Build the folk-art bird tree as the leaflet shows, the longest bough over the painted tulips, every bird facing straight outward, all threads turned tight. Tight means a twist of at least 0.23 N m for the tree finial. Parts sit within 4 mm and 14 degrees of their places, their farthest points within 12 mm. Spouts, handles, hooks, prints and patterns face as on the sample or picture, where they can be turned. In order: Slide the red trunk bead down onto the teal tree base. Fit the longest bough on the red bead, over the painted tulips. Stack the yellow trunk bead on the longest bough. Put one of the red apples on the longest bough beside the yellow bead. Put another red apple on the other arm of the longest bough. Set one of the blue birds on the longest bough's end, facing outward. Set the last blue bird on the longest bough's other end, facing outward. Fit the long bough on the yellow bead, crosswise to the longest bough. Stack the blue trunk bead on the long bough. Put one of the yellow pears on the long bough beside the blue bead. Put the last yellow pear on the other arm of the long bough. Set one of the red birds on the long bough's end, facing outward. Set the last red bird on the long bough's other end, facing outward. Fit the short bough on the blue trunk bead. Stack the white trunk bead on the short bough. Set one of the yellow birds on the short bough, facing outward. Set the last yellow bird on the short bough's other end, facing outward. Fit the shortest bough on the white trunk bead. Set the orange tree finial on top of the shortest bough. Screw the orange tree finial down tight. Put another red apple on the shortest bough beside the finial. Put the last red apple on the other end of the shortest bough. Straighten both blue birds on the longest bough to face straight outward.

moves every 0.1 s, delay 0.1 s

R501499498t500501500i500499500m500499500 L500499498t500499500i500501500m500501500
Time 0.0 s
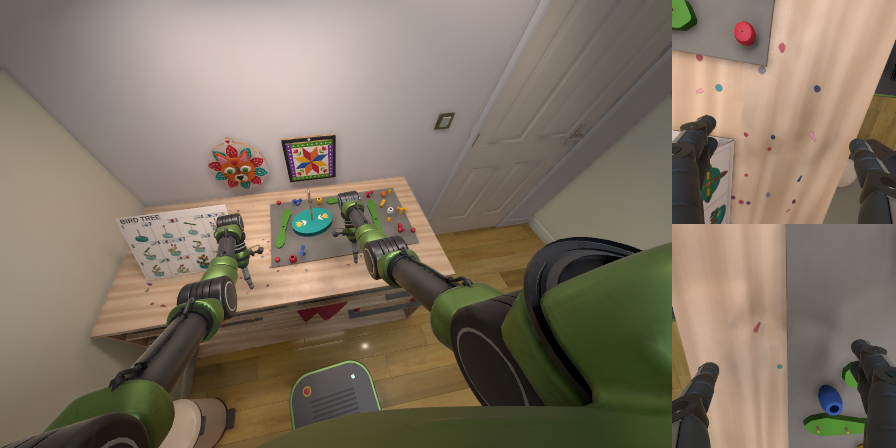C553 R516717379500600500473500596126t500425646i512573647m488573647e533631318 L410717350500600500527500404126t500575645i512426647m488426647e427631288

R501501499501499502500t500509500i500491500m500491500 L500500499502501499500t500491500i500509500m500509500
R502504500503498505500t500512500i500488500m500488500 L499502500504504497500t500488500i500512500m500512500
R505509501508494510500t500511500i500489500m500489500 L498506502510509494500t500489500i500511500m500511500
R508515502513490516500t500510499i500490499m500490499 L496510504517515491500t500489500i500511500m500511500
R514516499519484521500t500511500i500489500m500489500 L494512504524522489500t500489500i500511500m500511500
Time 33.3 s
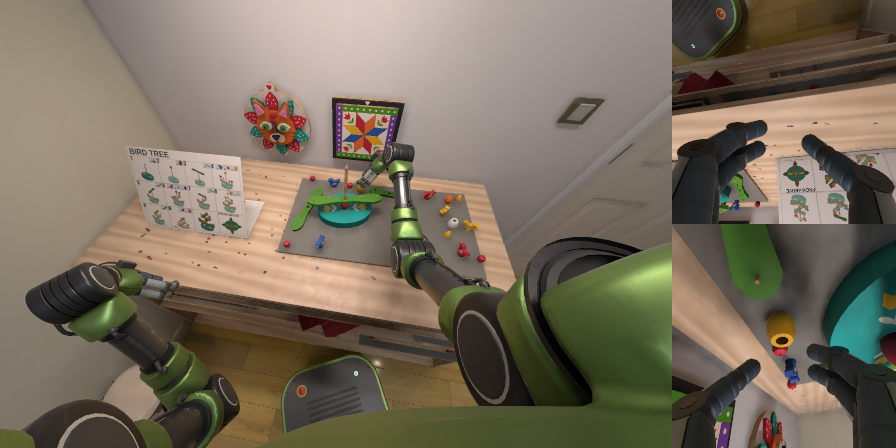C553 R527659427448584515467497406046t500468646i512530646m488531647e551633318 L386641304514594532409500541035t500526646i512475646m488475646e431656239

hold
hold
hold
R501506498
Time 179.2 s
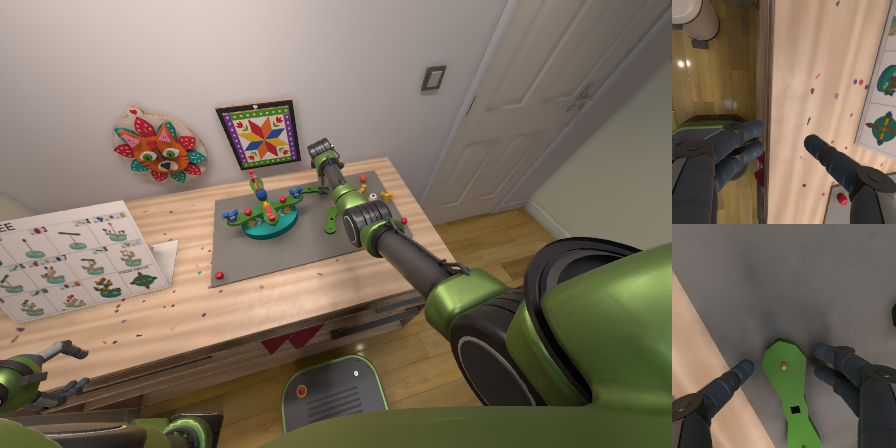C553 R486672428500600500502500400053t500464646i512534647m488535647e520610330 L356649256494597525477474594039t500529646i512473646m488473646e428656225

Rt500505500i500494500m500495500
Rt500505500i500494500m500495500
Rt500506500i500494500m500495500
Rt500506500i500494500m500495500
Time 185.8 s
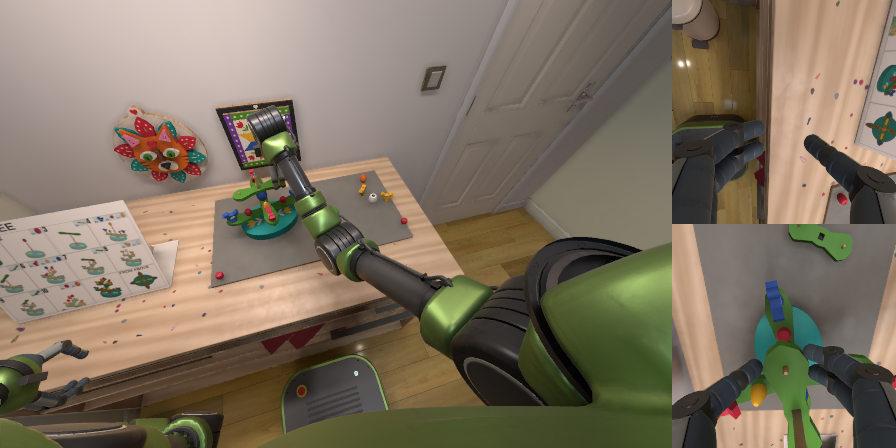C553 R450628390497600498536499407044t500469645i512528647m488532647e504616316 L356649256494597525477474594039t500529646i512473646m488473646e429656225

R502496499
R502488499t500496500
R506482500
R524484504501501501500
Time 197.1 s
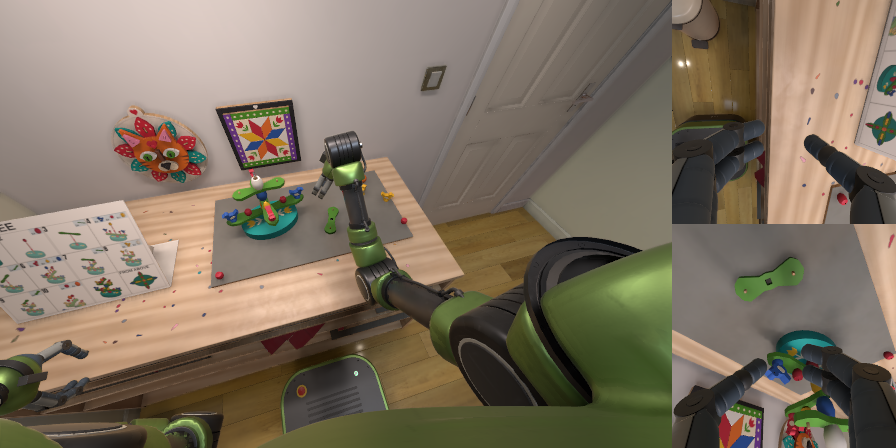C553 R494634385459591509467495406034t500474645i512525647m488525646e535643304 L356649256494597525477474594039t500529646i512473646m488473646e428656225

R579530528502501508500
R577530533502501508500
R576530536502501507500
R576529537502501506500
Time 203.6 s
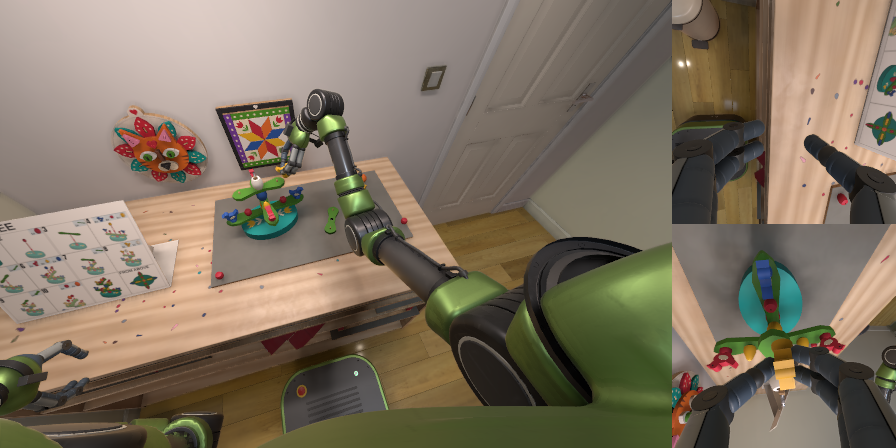C553 R454617391454582466549492413012t500486646i512514647m488515647e518614327 L356649256494597525477474594039t500529646i512473646m488473646e429656225

R490501496
R496502498
R500501499
hold
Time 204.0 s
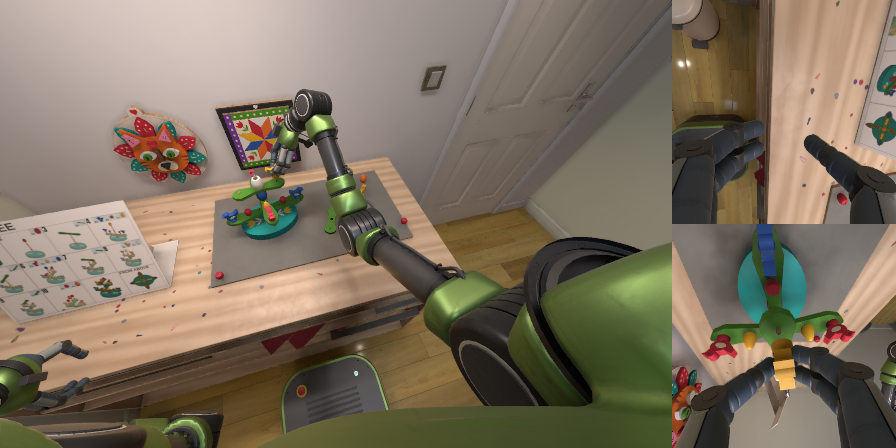C553 R450617390454582466549492413012t500486646i512514647m488515647e517614326 L356649256494597525477474594039t500529646i512473646m488473646e428656225

hold
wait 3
R503499499
hold
hold
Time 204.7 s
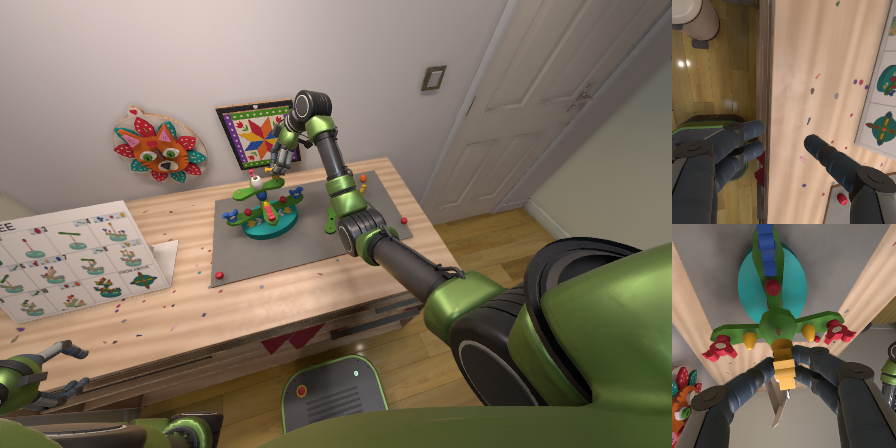C553 R450617390454582467549492413012t500486646i512514647m488515647e517614326 L356649256494597525477474594039t500529646i512473646m488473646e428656225

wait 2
R501501500501501501500
R501503500
R501506500501502501500
R502507500
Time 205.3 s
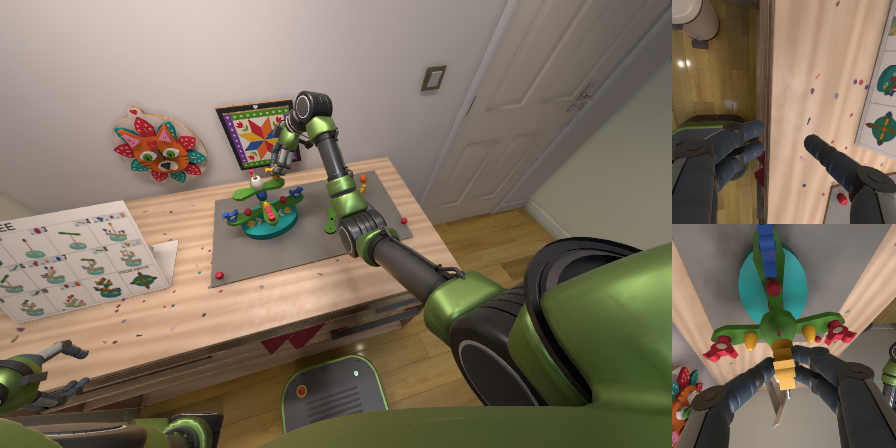C553 R450618390453582468548493413012t500486646i512514647m488515647e517615326 L356649256494597525477474594039t500529646i512473646m488473646e428656225

R502508500
R502508499
R501508499
R501507499
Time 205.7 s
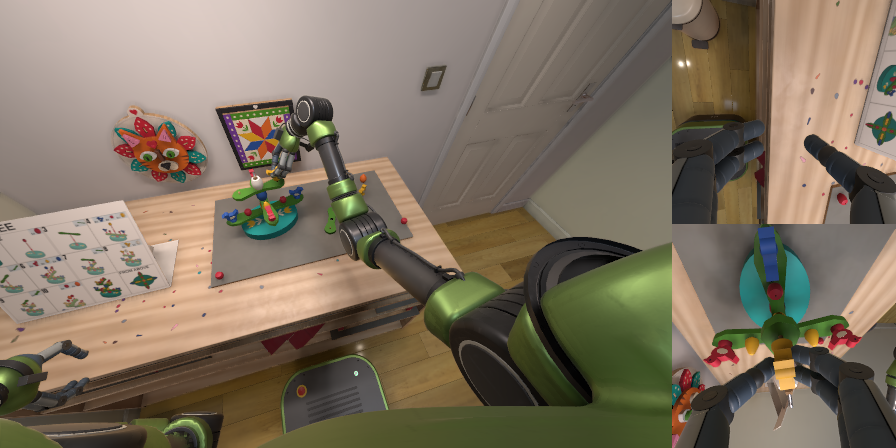C553 R450620391452582468547493412012t500486646i512514647m488515647e518617325 L356649256494597525477474594039t500529646i512473646m488473646e428656225

R501505499
R501504499
hold
hold
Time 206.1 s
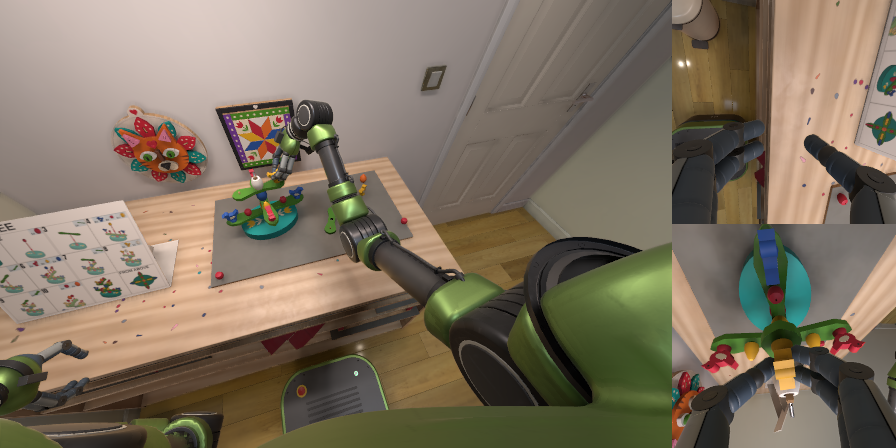C553 R450622391452582468547493412012t500486646i512514647m488515647e518618324 L356649256494597525477474594039t500529646i512473646m488473646e428656225

hold
hold
Rt500503499i500497499m500497499
R502498499t500499500i500499500m500499500
Rt500498500i500502500m500502500
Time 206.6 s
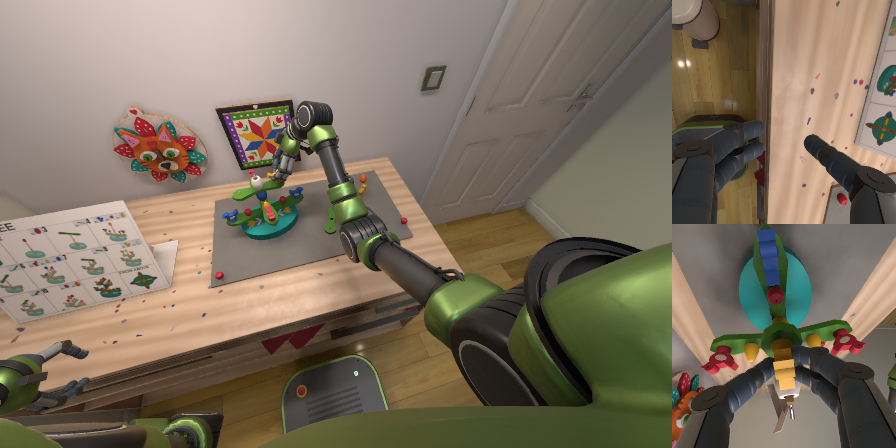C553 R450623390452582468547493412013t500484646i512514647m488515647e518618324 L356649256494597525477474594039t500529646i512473646m488473646e428656225

R502497499t500498500i500503500m500503500
R501496499t500497500i500505500m500504500
R501494499t500493500i500507500m500507500
R502486500m500505500
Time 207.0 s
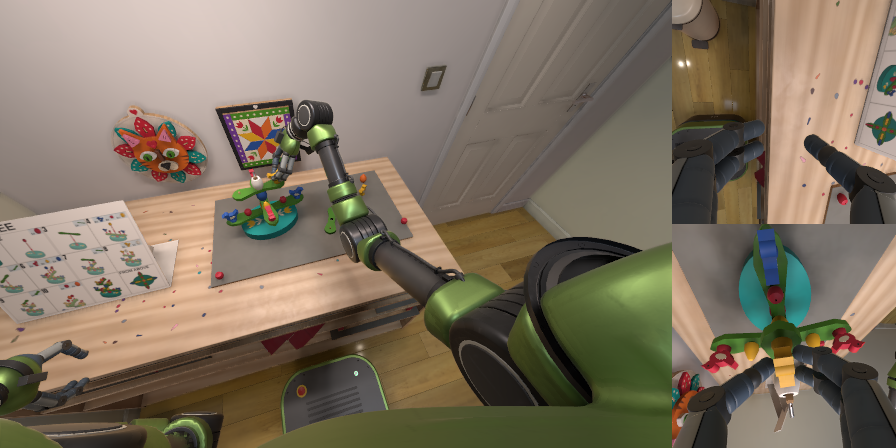C553 R450622390452582468547493412021t500481646i512519647m488519647e518617325 L356649256494597525477474594039t500529646i512473646m488473646e428656225

R507480501500501499500
R525487508500506496500
R544501515499513492500
R557516520498524486500
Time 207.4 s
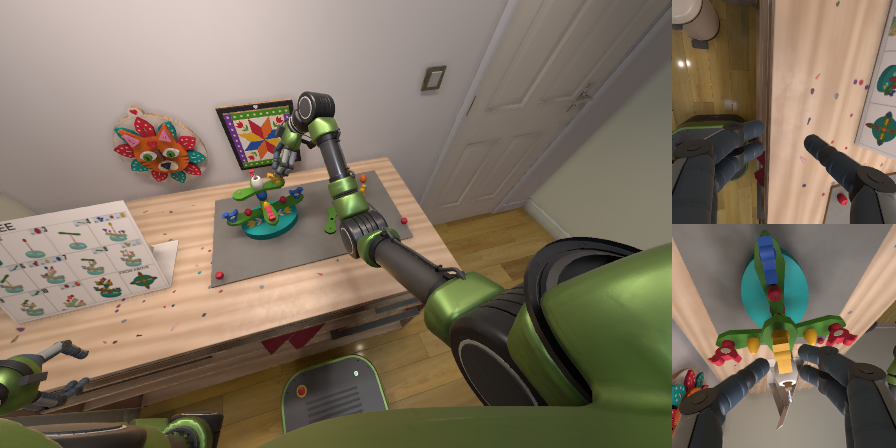C553 R456618393454584471542492410029t500477646i512523647m488522647e520616326 L356649256494597525477474594039t500529646i512473646m488473646e429656225

R559524521497534481500
R554527519497542478500
R548525516498547478500m500500499
R542523513500549479500
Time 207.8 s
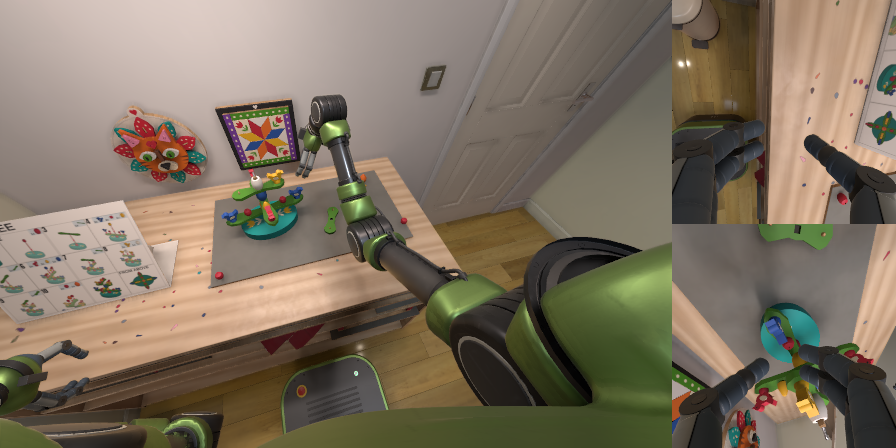C553 R474627400463592485499484401029t500477646i512523647m488522647e522620324 L356649256494597525477474594039t500529646i512473646m488473646e428656225

R539521512503550481500
R537521512505550484500
R536521511507550487500
R535520511509551490500
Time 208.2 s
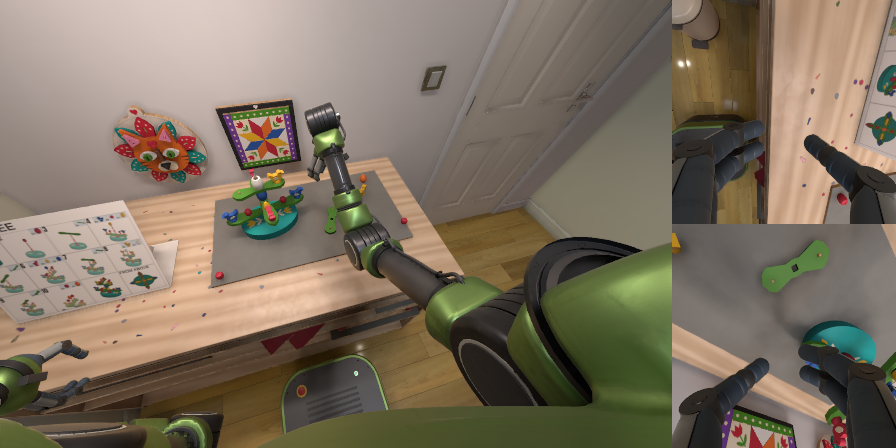C553 R487634405478597505444492417029t500477646i512523647m488522646e520623321 L356649256494597525477474594039t500529646i512473646m488473646e428656225

R535521511511551492500
R536520511513551495500
R536521512516549499500
R538522512519548502500
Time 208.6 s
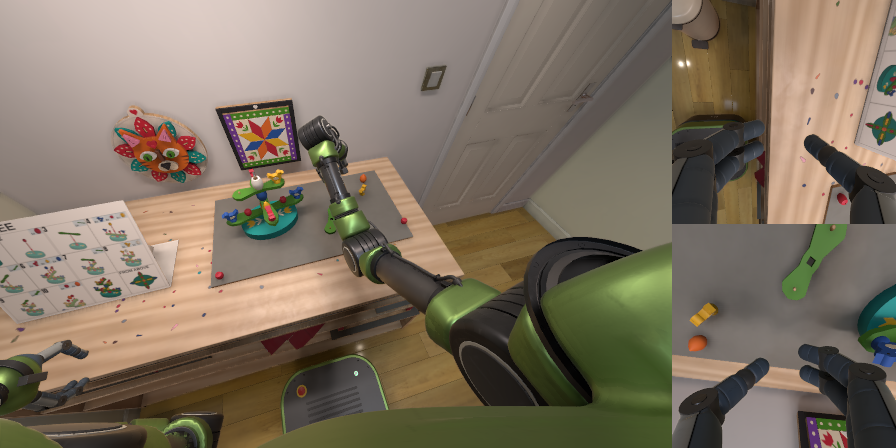C553 R500641410495595530406505468029t500477646i512523647m488522646e520626318 L356649256494597525477474594039t500529646i512473646m488473646e429656225

R540524513522547506500
R544525514523546508500
R548529516523544510500
R552532518518539508500
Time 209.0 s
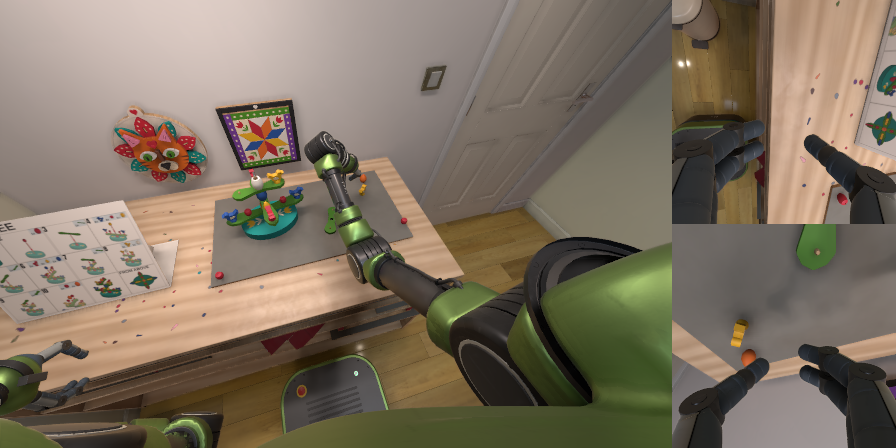C553 R514650416508585552402498519029t500477646i512523647m488522646e524630316 L356649256494597525477474594039t500529646i512473646m488473646e428656225

R550534518512531506500
R541529515505521503500
R528522510501512501500
R515514505499505500500
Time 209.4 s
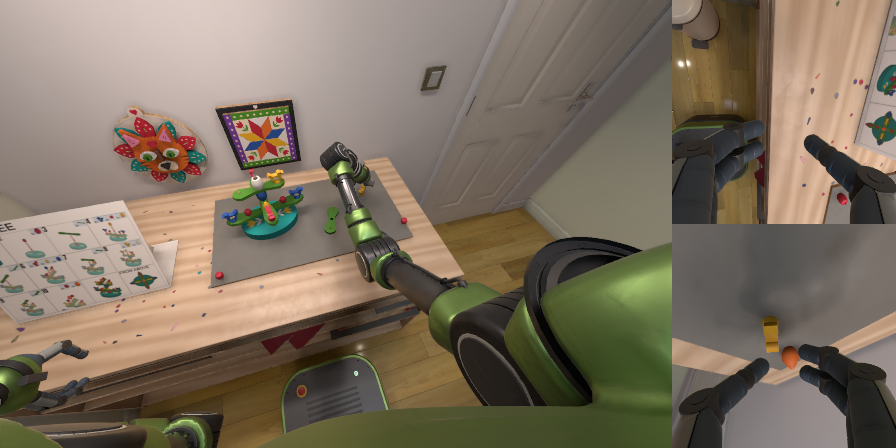C553 R526659420517582554409492541029t500477646i512523647m488522646e528630318 L356649256494597525477474594039t500529646i512473646m488473646e428656225

R508509502
hold
hold
hold
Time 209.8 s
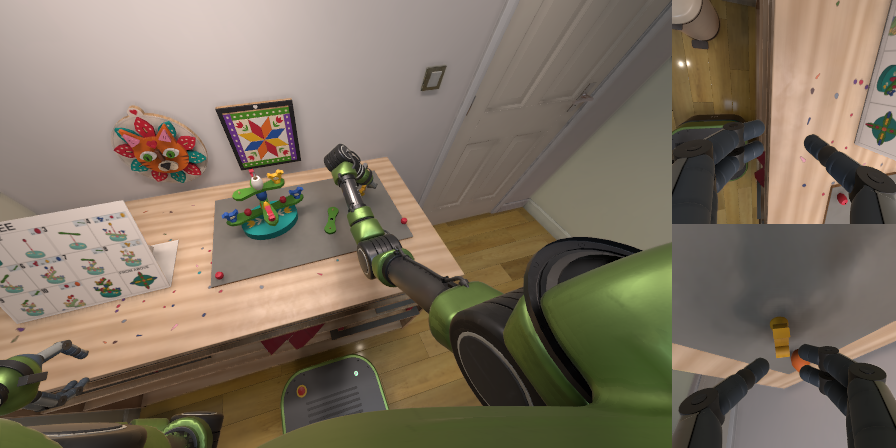C553 R528661421518583553409493542029t500477646i512523647m488522646e529630318 L356649256494597525477474594039t500529646i512473646m488473646e428656225

hold
hold
hold
R499499499
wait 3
